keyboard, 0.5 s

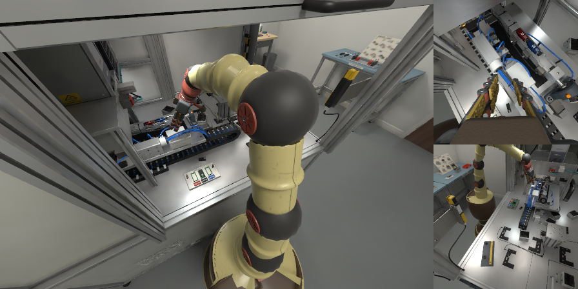R -208 488 561, -48 88 5, 11 0 99, 36. Base. Camera 795, 0 75 66, 100 0 0

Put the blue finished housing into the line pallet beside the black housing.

> a59 r11 w74 q20 l1
